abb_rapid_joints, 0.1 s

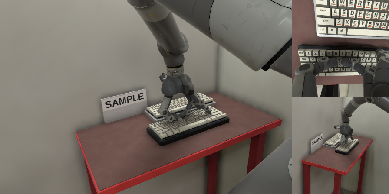R joints -18 56 -54 100 35 60 28, 578 -220 41, -2 -7 -100, -21 -97 7, 9, tips 0 -20 158, 30 110 168, 0 12 160, -30 113 167. Torso joints 742. Camera 44 319 443, 75 -55 -38, -61 -79 -8
MoveAbsJ [-17.6,55.5,-53.8,100.5,35.2,60.2,28.4], vmax, fine, tool0;
g_MoveTo 9.0;
Set_thumb [0.0,-20.1,157.6];
Set_index [30.3,110.5,168.1];
Set_middle [0.0,12.2,159.6];
Set_ring [-30.3,113.0,166.7];
Set_torso [741.5];

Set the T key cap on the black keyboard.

MoveAbsJ [-17.6,55.6,-53.8,100.5,35.2,60.1,28.4], vmax, fine, tool0;
g_MoveTo 0.0;
Set_thumb [0.0,-18.5,156.6];
Set_index [30.3,110.4,168.2];
Set_middle [0.0,9.6,158.3];
Set_ring [-30.3,115.9,164.7];
